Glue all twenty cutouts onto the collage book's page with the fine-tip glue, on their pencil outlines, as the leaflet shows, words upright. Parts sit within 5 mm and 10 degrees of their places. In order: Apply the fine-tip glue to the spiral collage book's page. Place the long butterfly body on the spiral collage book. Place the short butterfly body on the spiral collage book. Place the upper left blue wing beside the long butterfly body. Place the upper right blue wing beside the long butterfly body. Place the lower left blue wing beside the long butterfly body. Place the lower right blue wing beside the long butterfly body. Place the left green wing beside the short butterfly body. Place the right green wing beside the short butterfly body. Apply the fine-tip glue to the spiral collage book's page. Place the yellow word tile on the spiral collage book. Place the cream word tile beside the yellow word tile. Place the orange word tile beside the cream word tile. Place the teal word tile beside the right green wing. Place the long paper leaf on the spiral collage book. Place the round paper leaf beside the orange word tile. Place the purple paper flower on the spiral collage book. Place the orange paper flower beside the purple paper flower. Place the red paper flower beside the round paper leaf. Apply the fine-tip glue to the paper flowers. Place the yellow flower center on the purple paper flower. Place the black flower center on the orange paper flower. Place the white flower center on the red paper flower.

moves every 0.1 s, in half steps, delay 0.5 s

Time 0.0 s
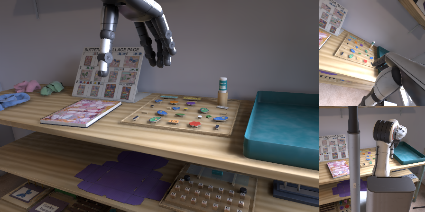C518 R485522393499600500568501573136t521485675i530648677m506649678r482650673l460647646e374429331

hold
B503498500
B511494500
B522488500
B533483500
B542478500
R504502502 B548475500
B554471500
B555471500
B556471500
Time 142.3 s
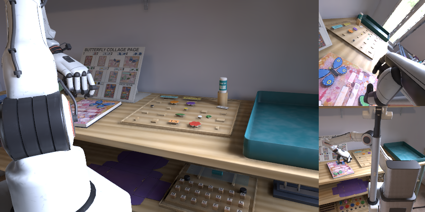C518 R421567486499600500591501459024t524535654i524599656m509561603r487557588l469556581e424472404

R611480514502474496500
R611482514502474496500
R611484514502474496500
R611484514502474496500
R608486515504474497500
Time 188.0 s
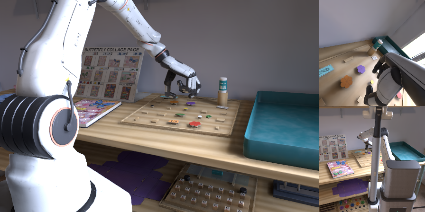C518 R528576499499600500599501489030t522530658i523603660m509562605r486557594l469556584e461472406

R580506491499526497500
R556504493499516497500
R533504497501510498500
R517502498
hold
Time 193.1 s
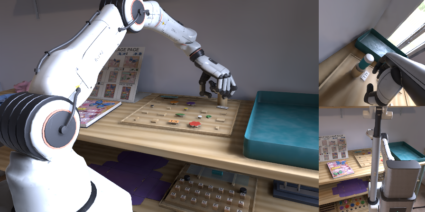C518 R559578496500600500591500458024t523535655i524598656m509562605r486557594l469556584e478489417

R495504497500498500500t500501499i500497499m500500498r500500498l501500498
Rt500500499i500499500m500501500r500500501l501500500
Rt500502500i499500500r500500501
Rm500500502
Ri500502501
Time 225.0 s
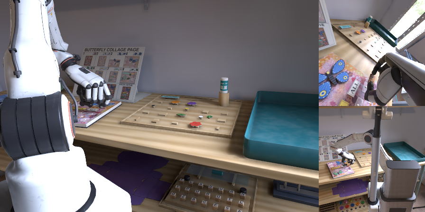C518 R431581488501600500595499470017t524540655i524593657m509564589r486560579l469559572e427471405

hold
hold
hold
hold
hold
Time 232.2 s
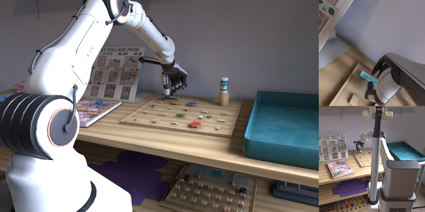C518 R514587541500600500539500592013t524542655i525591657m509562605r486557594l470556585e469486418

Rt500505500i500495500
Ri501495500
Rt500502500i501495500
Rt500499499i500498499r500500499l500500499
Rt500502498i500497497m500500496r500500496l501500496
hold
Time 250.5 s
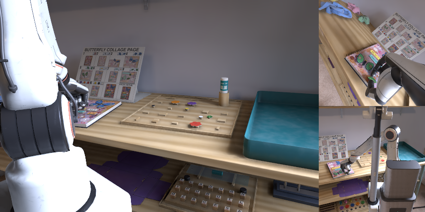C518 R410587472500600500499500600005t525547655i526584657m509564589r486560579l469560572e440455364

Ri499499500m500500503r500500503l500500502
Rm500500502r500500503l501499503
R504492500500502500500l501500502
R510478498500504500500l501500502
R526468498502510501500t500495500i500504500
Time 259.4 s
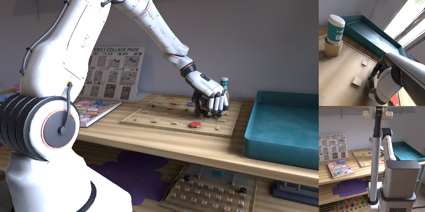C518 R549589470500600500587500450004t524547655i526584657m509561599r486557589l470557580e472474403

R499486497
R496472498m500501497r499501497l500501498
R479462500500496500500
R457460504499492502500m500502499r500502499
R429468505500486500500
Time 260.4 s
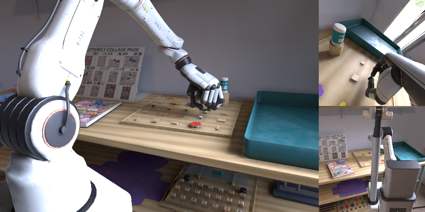C518 R543581470500600500589500453005t524547655i526584657m509563589r486560580l469559573e468471400

R392494508499478502500
R392496508500478504500
R392496508500478504500
R389496509501478503500
R392498508499478502500
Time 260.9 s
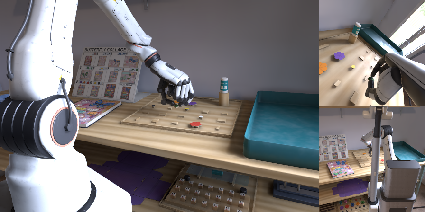C518 R514577473501600500596499472005t524547655i526584657m509564590r486560580l469559573e455463391

R393500509498478504500
R391500510500478504500
R393502509501478503500
R393504509501478503500
R393504509500478504500
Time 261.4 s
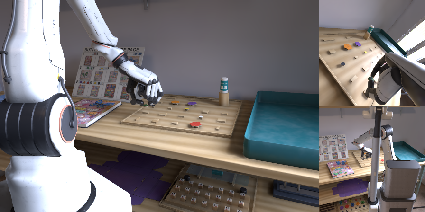C518 R484576476501600500600499493005t524547655i526584657m509564590r486560580l469559573e446459384

R392506511498476504500
R392508511499476502500
R392510511501478503500
R398514509500480504500
R417518508500482504500
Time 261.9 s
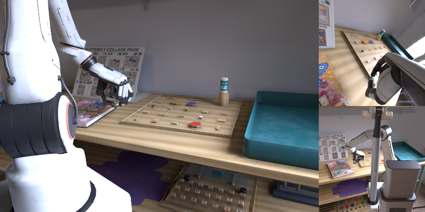C518 R454577479501600500599499513005t524547655i526584657m509564590r486560580l469559573e439459382

R435520506501486503500
R464520504501492503500
R486516501
R499508502
hold
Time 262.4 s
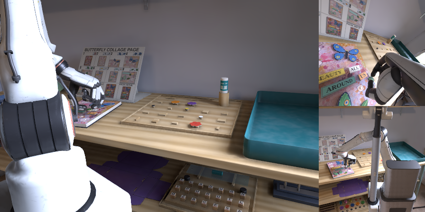C518 R425580481501600499594499533005t524547655i526584657m509564590r486560580l469559573e431460385

hold
R501498498
hold
R503502499501496503500
R503504499501490503500
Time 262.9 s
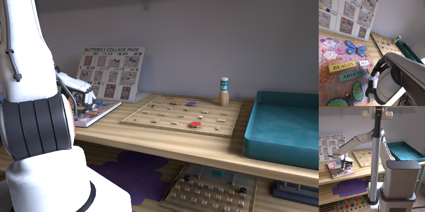C518 R418584482501600500593500538005t524547655i526584657m509564590r486560580l469559573e427462388

R504504497500490500500
R503504499500494500500
R502506501
R503506499
R501506498
R501504498
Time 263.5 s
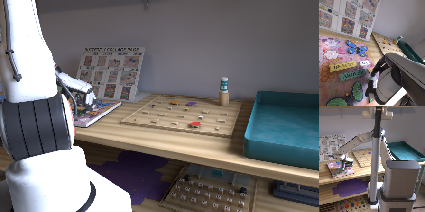C518 R418585482499600500591501541005t524547655i526584657m509564590r486560580l469559573e428462387

R501498498
hold
hold
hold
hold
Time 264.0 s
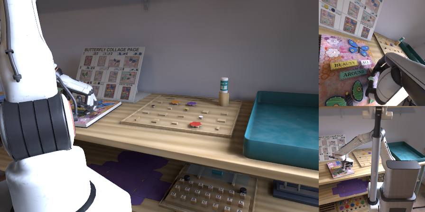C518 R419587483499600500590501544005t524547655i526584657m509564590r486560580l469559573e428462387

hold
Rt501505498r499501499
Rt501502499i500498499r500500499
Rt500499500i500501500r500499500
Rr501500500
Rt500498500i500502500
Ri500503500m500499505r500499502l500499502
Rt500499500i499503500m500499507l500500504
Ri499503500r499499502
Rr500499503l500499502
Ri500502501l500499501
Ri500502501r500499503l501499501
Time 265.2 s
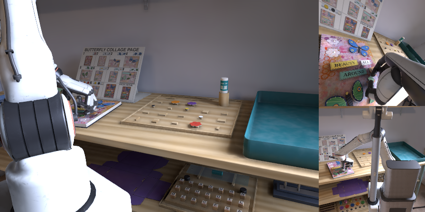C518 R419587483499600500590501544006t525546655i526585657m509564590r487560580l469559573e428462387

Rr500500502l501499501
Ri500503501
Rl501499501
R504490500
R508474502i499503501
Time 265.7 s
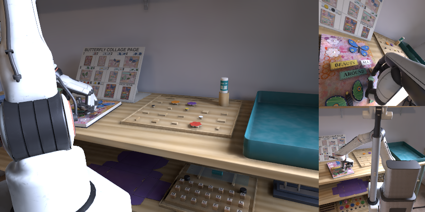C518 R419587482499600500590501544008t525545655i525587656m509562596r486558584l468558577e428462387

R532464508501502498500t500494500i499509501m500499503r500500503l500500502
R563466513500504500500t499489501i498510500m500499506
R587474519500506500500i499508499m500500507r499501504l500500502
R598480521500508500500t499494500m500500505r499500503l500500502
R602484521501508498500m500500503r500500503l500500502
R604486522501508498500r500500503l500500502
R601488522501510498500r500499502l501500502
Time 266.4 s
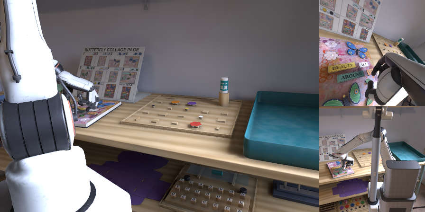C518 R422582483500600500590500543011t524544655i525591657m509562597r486558587l469557579e430461385

R600490521502510496500r500499502
R602492521502508496500m500500501l501499501
R604494522502508496500l501499501
R604496522502508496500
R601496522501508498500
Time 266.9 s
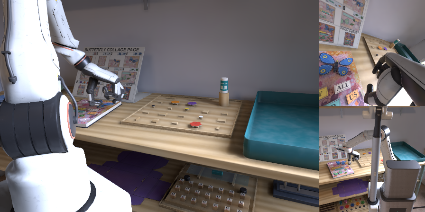C518 R448577489499600499593502537025t523534655i524599656m509562605r486558592l469557582e438460385

R600494521501508498500
R602496521502510496500
R601498522502510496500
R601498522502508496500
R600500521502508496500
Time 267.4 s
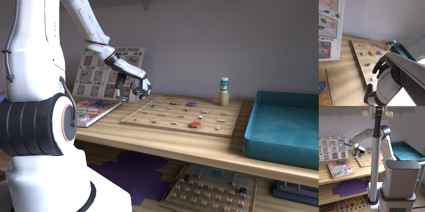C518 R476576495499600499596501530025t523534655i524599656m509562606r486557594l470556584e444461390

R600500521502508496500
R601502522502508496500
R598502521502508496500
R586502517502508496500
R568504513504506497500
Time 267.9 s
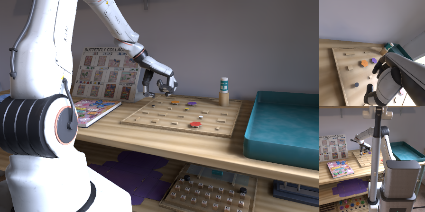C518 R503575502499600499598501522025t523534655i524599656m509562606r486557594l470556584e453466398

R544504507504504497500
R523504503
R511502501501502498500
R503502499
hold
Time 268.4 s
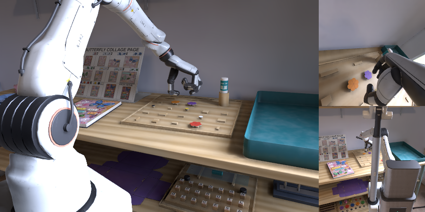C518 R530576508499600499599501514025t523534655i524599656m509562606r486557594l470556584e464475408

R498498499
hold
R500506500
R499520502
R498534504
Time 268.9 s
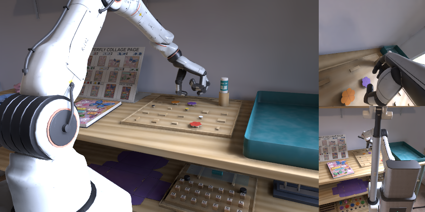C518 R537577510500600500599500512025t523534655i524599656m509562606r486557594l470556584e467478410

R499538502
R499532497
R500518496
R499510497
hold
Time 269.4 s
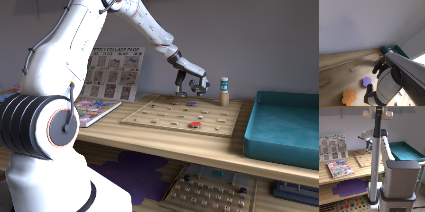C518 R537580510500600500599500512025t523534655i524599656m509562606r486557594l470556584e467478411

R501498498500502500500
Rt500502500
Rt501506500i501495500
R499498497
hold
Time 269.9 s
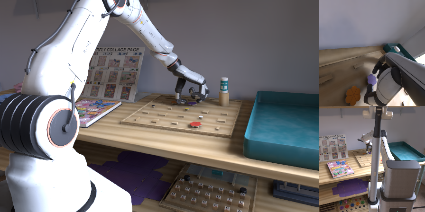C518 R536587511500600500599500512025t523534655i524599656m509562606r486557594l470556584e468481414

Rt500502500i500495500
hold
Rt500497499i500499500
Rt500500499i500499499m500500498r500500498l500500499
Rt500502498i500498498m500499495r500500496l500500496
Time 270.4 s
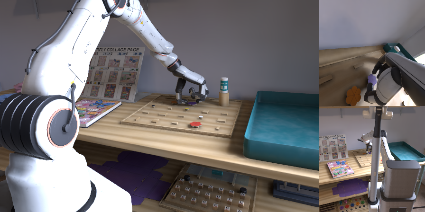C518 R536587511500600500599500511018t524539655i524595656m509562606r486557594l470556584e468481414

Rt500505499i500495499r500500496l501500496
Ri501495499m500500495r500500496l501501496
Rm500500495r500500496l501501496
Rr500500496
Rm500500496r500501496l500501497
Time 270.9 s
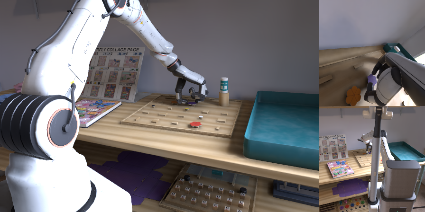C518 R536587511500600500599500511018t524538654i524592656m509562605r486557594l470556584e468481414

R499490497m500500496r500501496l500501497
R499476497
R482466500m500500496r499501496l500501497
R453468502500498500500
R423472504m500501497r499502498l500501498
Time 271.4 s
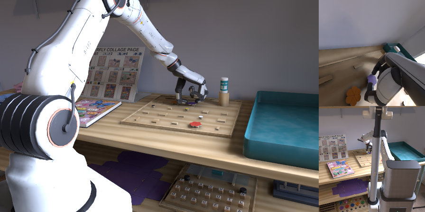C518 R536587511500600500599500511017t524539655i525592656m509561597r486557587l470557578e468481414

R405478508
R393484509t501505498m500502499r500502499l500501499
R392488508499498502500
R392490508m500502499r500502498
R389492509499498502500
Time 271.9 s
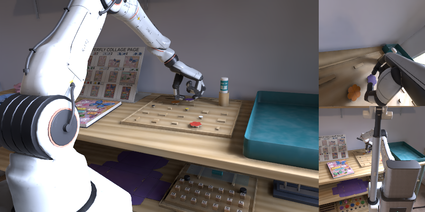C518 R532582511500600500599500512017t524539655i525592657m509561591r486558581l469558573e465478412

R389492509
R390494507499498502500
R389496509
R389498509499498502500
R389498509
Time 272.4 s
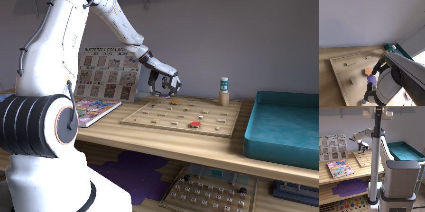C518 R503578514501600501599499513018t524539655i525592657m509563589r486560580l469560572e454474410

R387498508499498502500
R392500508499498502500
R391502510
R389502509498496504500
R389502509
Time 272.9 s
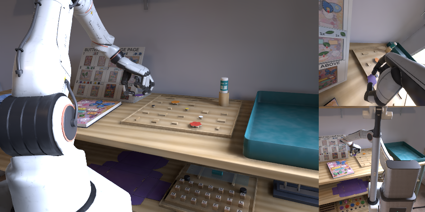C518 R473576517501600501599499514018t524539655i525592657m509564589r486561579l469560572e442473410

R389504509501498503500
R389508509
R393510509501498503500
R393512509
R410516507499498502500
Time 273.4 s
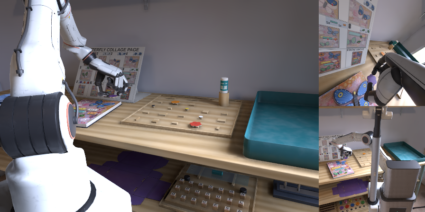C518 R443577519501600500599499516018t524539655i525592657m509564589r486561579l469560572e431477414

R429520505
R455520503501498503500
R479516500
R496508500
hold
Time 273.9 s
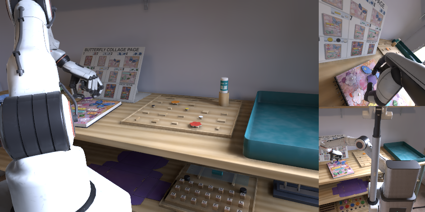C518 R412579522501600500599499517018t524539655i525592657m509564589r486561579l469560572e418487419

R501500498
hold
hold
R501500498500498500500
R501504498500496500500
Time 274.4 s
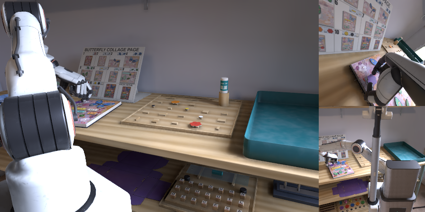C518 R401584523501600500598499518018t524539655i525592657m509564589r486561579l469560572e412493421

R501508498500496500500
R501508498
R501506498
R501504498
R501504498
